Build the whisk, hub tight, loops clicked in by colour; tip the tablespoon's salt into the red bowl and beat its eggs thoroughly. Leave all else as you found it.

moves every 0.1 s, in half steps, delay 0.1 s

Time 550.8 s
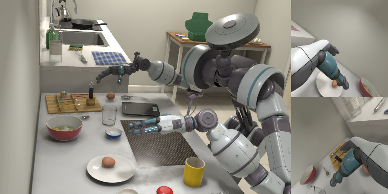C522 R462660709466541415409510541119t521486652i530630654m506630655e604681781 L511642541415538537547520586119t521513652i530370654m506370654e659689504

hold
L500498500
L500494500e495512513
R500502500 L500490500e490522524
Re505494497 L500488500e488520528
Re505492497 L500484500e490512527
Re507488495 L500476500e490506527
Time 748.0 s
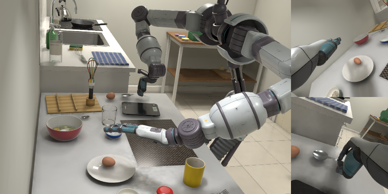C522 R509690741477597497486500599000t524544633i528567635m509555581e501578803 L506663523454588511586548481035t573372592i538323619m506310625e649572517

hold
hold
Lt507504502i499503504m500501501
Lt525529518i497514515m500511511
Lt523565541i494532527m500531523
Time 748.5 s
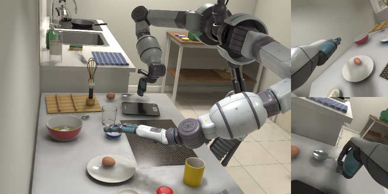C522 R509690741477597497486500599000t524544633i528567635m509555581e501578803 L506663523454588511586548481036t574373592i538323620m506310626e649572517

Lt491597555i493541528m500538522
Lt436610545m500539517
Lt428580522i498518508m500531507
Lt453545503i500507503m500519504
Lt484519496
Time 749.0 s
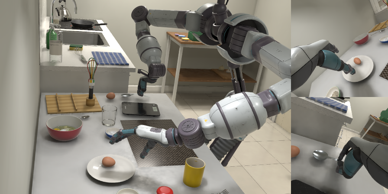C522 R509690741477597497486500599000t524544633i528567635m509555581e501578803 L506663523454588511586548481111t544496656i530367652m506361654e649572517

Lt492507498
hold
hold
hold
R501508502 Lt499493502i500502501m500503500
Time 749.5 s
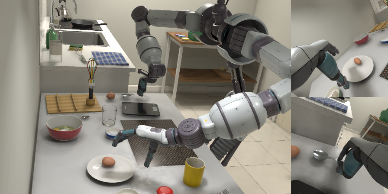C522 R509690741477597497486500599000t524544633i528567635m509555581e501578803 L506663523454588511586548481119t522514652i530370653m506369655e649572517

R500518503 Lt499490501i500506501m500506500
R500520503 Lt499487501i500509501m500509500
R500514500499500498500 Lt500489500i500510500m500510500
R500510500 Lt500490500i500510500m500511500
R500508500 Lt500490500i500510500m500511500
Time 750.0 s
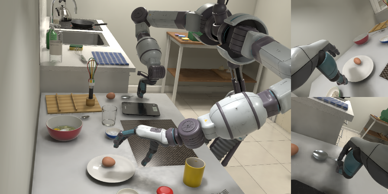C522 R509694741477597497486500599000t524544633i528567635m509555581e501580802 L505663523454588511586548481100t521500653i530380655m506379655e649572517

Lt500489500i500510500m500511500
Lt500489500i500510500m500511500
Lt500492500i500510500m499511500
Lt500498500i500505500m499505500
Lt500499500i500505500m500505500
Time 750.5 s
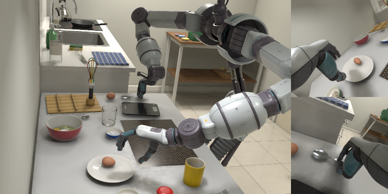C522 R509695741477597497486500599000t524544633i528567635m509555581e501580802 L506663523454588511586548481068t521485653i530396655m506396655e649572517

Lt500502500i500501500m500501500
Lt500498500i500503500m500502500
Lt500500499m500502500
Ri500497499 Lt500499500i500501500m500501500
Rt500502499i500499499 Lt500496500i500503500m500503500
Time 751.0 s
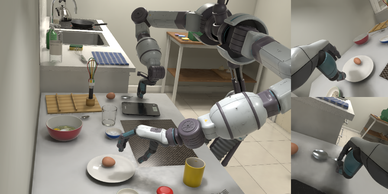C522 R509695741477597497486500599000t524544633i528567635m509555581e501580802 L506663523454588511586548481062t522484653i530401655m506400655e649572517

Rt500499500i501500500 Lt500499500i500501500m500501500
Ri500501500
Ri500501500 Li500499500
Rt500498500i499502500
Rt500497500i500503500
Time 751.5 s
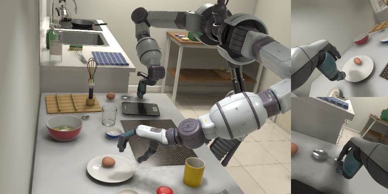C522 R509695741477597497486500599000t524543633i528567635m509555581e501580802 L506663523454588511586548481060t522483653i530402655m506402655e649572517

Rt500494500i499508500m500500502
Rt500492500i498511500m500499506
Rt500490502i498512500m500499509
Rt500492500i498510500m500500508
Rt500496500m500501506
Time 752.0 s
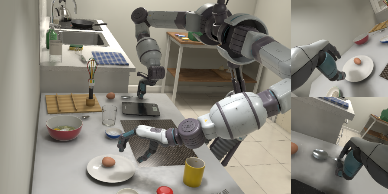C522 R509695741478597497486500599011t524534633i526579635m509554587e501580802 L506663523454588511586548481060t522483653i530402655m506402655e649572517

Rt500500499
Rm500500502
hold
hold
hold
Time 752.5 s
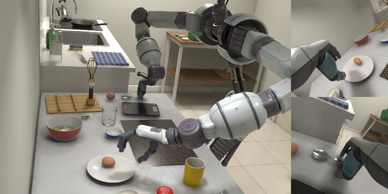C522 R509695741478597497486500599018t524532633i525585635m509554593e501580802 L506663523454588511586548481060t522483653i530402655m506402655e649572517

R500496500
R500490500
R501480502
R500468503
R494456509
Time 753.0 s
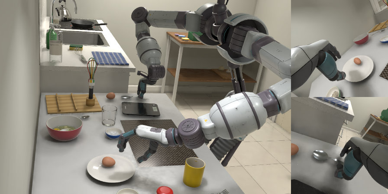C522 R509693741478597497486500599017t524532633i525585635m509554593e501579803 L506663523454588511586548481060t522483653i530402655m506402655e649572517

R486448518e518456529
R481444526e530454542
R478442531e550474560
R479454530e552490559
R485468523
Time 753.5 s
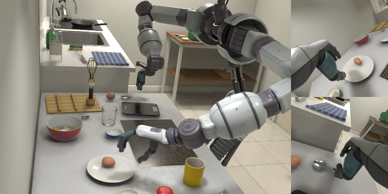C522 R505679746478597497486500599017t524532633i525585635m509554593e508570814 L505663523453588511586548481060t522483653i530402655m506402655e649572517

R491482511
hold
hold
hold
hold
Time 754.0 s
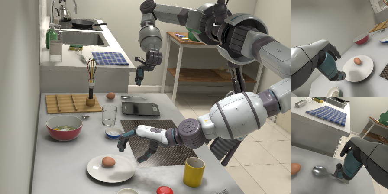C522 R503675749478597497486500599017t524532633i525585635m509554593e513568819 L506663523454588511586548481060t522483653i530402655m506402655e649572517

hold
hold
hold
hold
hold
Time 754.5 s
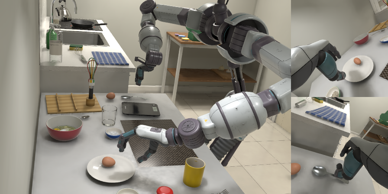C522 R503675749477597497486500599017t524532633i525585635m509554593e513568819 L506663523454588511586548481060t522483653i530402655m506402655e649572517

hold
hold
hold
hold
hold
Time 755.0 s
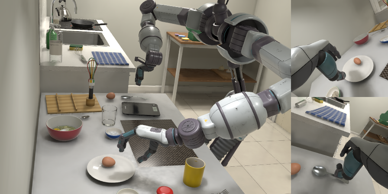C522 R503675749477597497486500599017t524532633i525585635m509554593e513568819 L506663523454588511586548481060t522483653i530402655m506402655e649572517

hold
hold
hold
hold
hold
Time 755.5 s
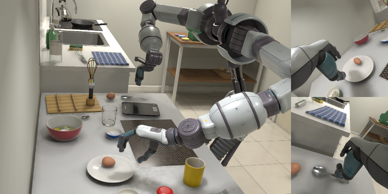C522 R503675749477597497486500599017t524532633i525585635m509554593e513568819 L506663523454588511586548481060t522483653i530402655m506402655e649572517

hold
hold
hold
hold
hold
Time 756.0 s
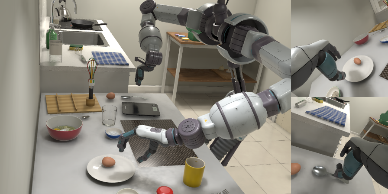C522 R503675749477597497486500599017t524532633i525585635m509554593e513568819 L506663523454588511586548481060t522483653i530402655m506402655e649572517

hold
hold
hold
hold
hold
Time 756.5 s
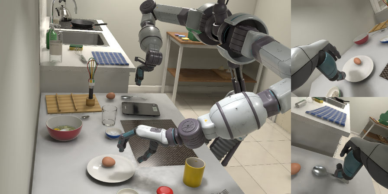C522 R503675749477597497486500599017t524532633i525585635m509554593e513568819 L506663523454588511586548481060t522483653i530402655m506402655e649572517

hold
hold
L498500501
L495498506
L490498517503502500500
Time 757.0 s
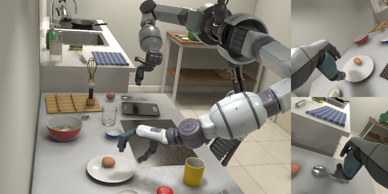C522 R503675749477597497486500599017t524532633i525585635m509554593e513568819 L505663523454588511586548481060t522483653i530402655m506402655e649572517

L483496527507504503500
L475494537510506503500
L467490550512508503500
L461486562517510503500
L456486573520510503500
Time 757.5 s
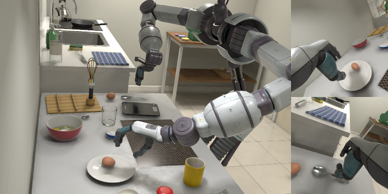C522 R503675749477597497486500599017t524532633i525585635m509554593e513568819 L500661531452586518584550480060t522483653i530402655m506402655e644571516

L452484581521512505500
L450482592523512505500e436504497
L446478600526512506500e432510497
L445478608529512506500
L442474615532510507500
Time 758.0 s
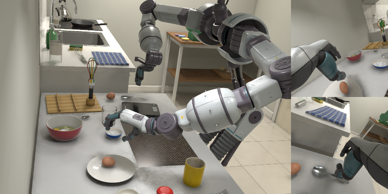C522 R503675749477597497486500599017t524532633i525585635m509554593e513568819 L488657554452579539580557483060t522483653i530402655m506402655e628571515

L441474621533508506500e413516506
L444474624536508506500e407520510
L442470625538506505500e409522514
L445474626540504504500e410528518
L446476624540502504500e406532523
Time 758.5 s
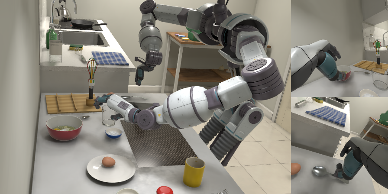C522 R503675749477597497486500599017t524532633i525585635m509554593e513568819 L472649586453560564576565495060t522483653i530402655m506402655e606576516

L450480622540498501500e409538528
L451484621540496498500e410540532
L455488616539492496500e412544538
L458494613537490493500e415548543
L460500610536488492500e421550547
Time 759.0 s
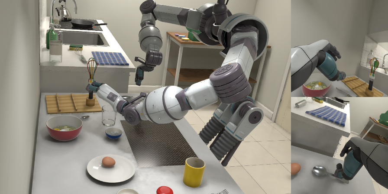C522 R503675749477597497486500599017t524532633i525585635m509554593e513568819 L459643618452534581576562519060t522483653i530402655m506402655e581585523

L465508606533488488500e423552550
L471516600531486485500e430552553
L475520596529486482500e435550554
L480524593526486481500e441550555
L485532589522486479500e446550556
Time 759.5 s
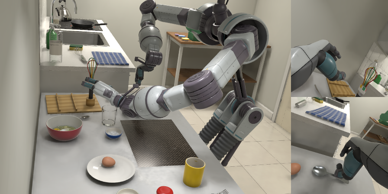C522 R503675749477597497486500599017t524532633i525585635m509554593e513568819 L449644645446516582579544544060t522483653i530402655m506402655e562598536

L491532583521486478500e454546555
L495532580518488477500e460542553
L502536575514490478500e463540551
L504534568510490480500
L507532561509492481500
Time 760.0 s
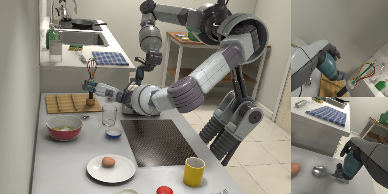C522 R503675749477597497486500599017t524532633i525585635m509554593e513568819 L446652666440512579579519558060t522483653i530402655m506402655e550610550

L507528554507494483500
L508526546506494484500
L508522539505496487500
L508516529503498490500
L506510518503498493500
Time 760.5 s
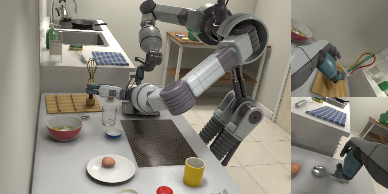C522 R503675749477597497486500599017t524532633i525585635m509554593e513568819 L448660679437516576578503563060t522483653i530402655m506402655e545617559

L503506508
L500502503
hold
hold
hold
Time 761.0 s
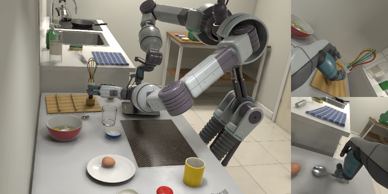C522 R503675749477597497486500599017t524532633i525585635m509554593e513568819 L449661682437517576577500564060t522483653i530402655m506402655e544619561

hold
hold
hold
hold
hold
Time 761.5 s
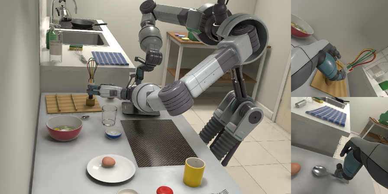C522 R503675749477597497486500599017t524532633i525585635m509554593e513568819 L449661682437517576577500564060t522483653i530402655m506402655e544619561

hold
hold
hold
hold
hold
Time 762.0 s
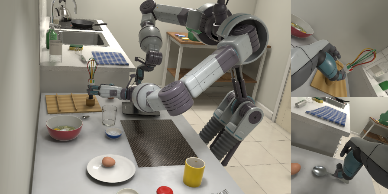C522 R503675749477597497486500599017t524532633i525585635m509554593e513568819 L449661682437517576577500564060t522483653i530402655m506402655e544619561

hold
hold
hold
hold
hold
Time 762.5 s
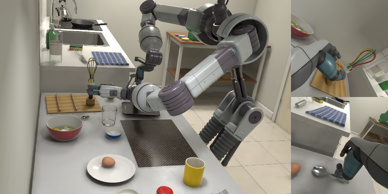C522 R503675749477597497486500599017t524532633i525585635m509554593e513568819 L449661682437517576577500564060t522483653i530402655m506402655e544619561

hold
hold
hold
hold
hold
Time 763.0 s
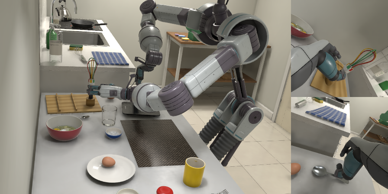C522 R503675749477597497486500599017t524532633i525585635m509554593e513568819 L449661682437517576577500564060t522483653i530402655m506402655e544619561

hold
hold
hold
hold
hold
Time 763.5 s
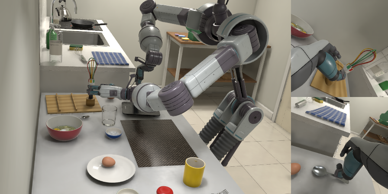C522 R503675749477597497486500599017t524532633i525585635m509554593e513568819 L449661682437517576577500564060t522483653i530402655m506402655e544619561

hold
hold
Lt507496501i500494500m500498500
Lt538478498i502471497m500483503
Lt562450482i505444484m500450498
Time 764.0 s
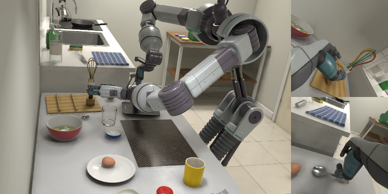C522 R503675749477597497486500599017t524532633i525585635m509554593e513568819 L449661682437517576577500564060t523482653i530401655m506402655e544619561

Lt559426460i506437471m500426482
Lt523417445i505456473m501435474
Lt485432452i503478482m501464479
Lt483464473i502490490m501485487
Lt492489490i501499499m500494494
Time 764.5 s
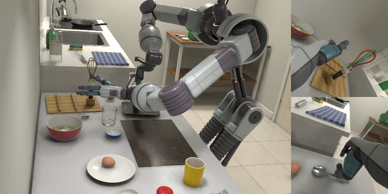C522 R503675749477597497486500599017t524532633i525585635m509554593e513568819 L449661682437517576577500564041t588386600i537329626m506319635e544619561

Lt500500501i499522513m500510506
Lt503504504i497551516m500542518
Lt503506506i496559504m500565512
Lt502505504i498545494m500561498
Lt504505503i499524493m500534493
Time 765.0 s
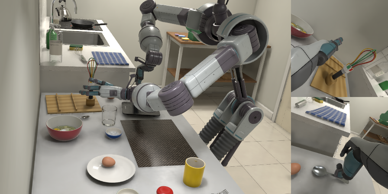C522 R503675749477597497486500599017t524532633i525585635m509554593e513568819 L449661682437517576577500564000t580377595i534375638m506356647e544619561

Lt503503502i500511497m500513496
Lm500506497
hold
Lm500503498
hold
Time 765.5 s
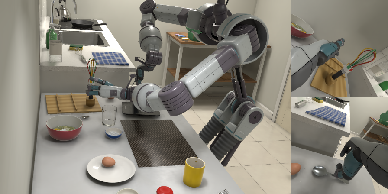C522 R503675749477597497486500599017t524532633i525585635m509554593e513568819 L449661682437517576577500564000t583382598i534399630m507394638e544619561

hold
hold
hold
hold
hold
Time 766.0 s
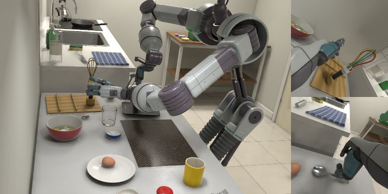C522 R503675749477597497486500599017t524532633i525585635m509554593e513568819 L449661682437517576577500564000t583382599i534399630m507395638e544619561

hold
hold
hold
hold
hold
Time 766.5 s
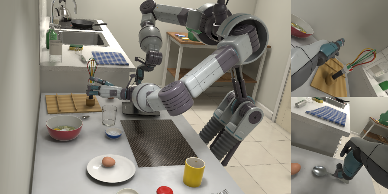C522 R503675749477597497486500599017t524532633i525585635m509554593e513568819 L449661682437517576577500564000t583382599i534399630m507395638e544619561

hold
hold
hold
hold
hold
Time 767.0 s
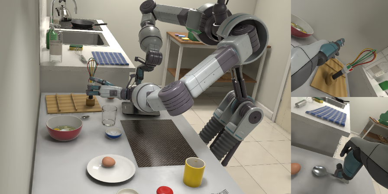C522 R503675749477597497486500599017t524532633i525585635m509554593e513568819 L449661682437517576577500564000t583382599i534399630m507395638e544619561

hold
hold
hold
hold
hold
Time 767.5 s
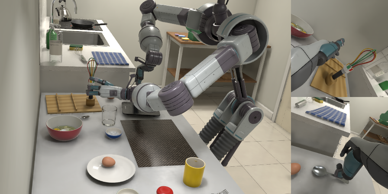C522 R503675749477597497486500599017t524532633i525585635m509554593e513568819 L449661682437517576577500564000t583382599i534399630m507395638e544619561

hold
hold
hold
hold
hold
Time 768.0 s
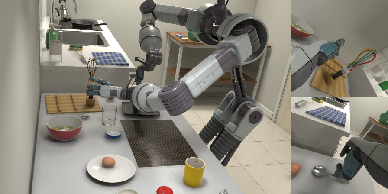C522 R503675749477597497486500599017t524532633i525585635m509554593e513568819 L449661682437517576577500564000t583382599i534399630m507395638e544619561

Lt503503502i499499503
Lt513522514i499493514m500497504
Lt510558537i498482522m500489510
Lt479592550i497478519m499481514
Lt429608538i498475506m499481511
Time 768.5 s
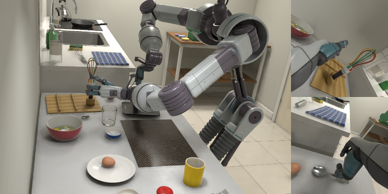C522 R503675749477597497486500599017t524532633i525585635m509554593e513568819 L449661682437517576577500564000t595404614i532390645m506390643e544619561

Lt430578518i498489501m500490506
Lt457535502i499499500m500496502
Lt489514497i500503501m500497501
Lt494506498
hold
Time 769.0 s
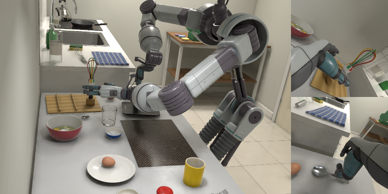C522 R503675749477597497486500599017t524532633i525585635m509554593e513568819 L449661682437517576577500564117t527509654i530371653m506371654e544619561

hold
hold
L500504503t500499500i500503501m500501500
L497510507t500496501i500508501m500504500
L494516512504500502500t500493501i500511501m500508500
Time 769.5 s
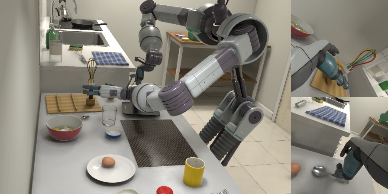C522 R503675749477597497486500599017t524532633i525585635m509554593e513568819 L449661682437517576577500564119t522513652i530371653m506370654e544619561

L490520517505500504500t500491501i500512500m500510500
L490524520505500504500t500490500i500511500m500511500
L488524518505500504500t500490500i500510500m500511500
L488524518505500504500t499489500i500510500m500511500e494520526
L491524519505500504500t499489500i500511500m500511500e493518527
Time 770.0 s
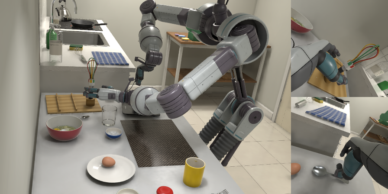C522 R503675749477597497486500599017t524532633i525585635m509554593e513568819 L446666686437512577577500564093t522500653i530389655m506384654e543624567

L490522517t500489500i500511500m500511500
L490518517501500502500t500489500i500511500m500511500
L489510515501500502500t500490500i500511500m500511500
L489506513t500490500i500505500m500511500
L491504511t500491500i500504500m500505500
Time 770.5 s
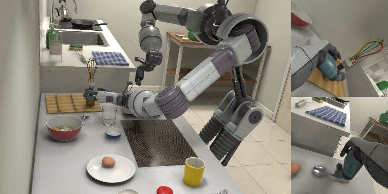C522 R503675749477597497486500599017t524532633i525585635m509554593e513568819 L443671691437509577577500563059t521483653i530406655m506401654e541628573

L491504511t500498500i500502500m500505500
L491504511t500497500m500503500
L491502511t500501500m499500500
L494502509t500496500i500503500m500501500
L496502508t500499500i500501500m500501500
